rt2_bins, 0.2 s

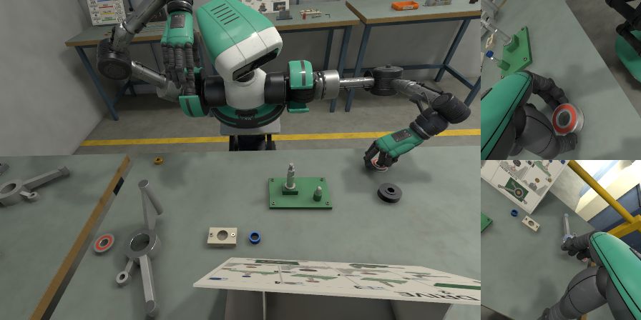R 381 -107 314, -1 1 -100, 100 0 -1, 96, tips 15 -12 123, 21 106 124, 4 106 125, -13 107 122, -28 104 102. L 426 424 15, 0 0 -100, -8 100 0, 40, tips 15 -19 124, 24 -74 126, 6 -74 125, -10 -40 61, -21 -39 55. Base. Camera 980 77 573, -72 -11 -69, -6 99 -9

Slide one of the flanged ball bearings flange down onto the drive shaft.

0 128 128 128 128 128 128 0 128 128 128 128 128 128 128 128 128 128 128 128 128 128 128 128 128 128 128 128 128 189 128 128 128 128 128 128 128 128 128 128 128 127 127 128 127 128 128 128
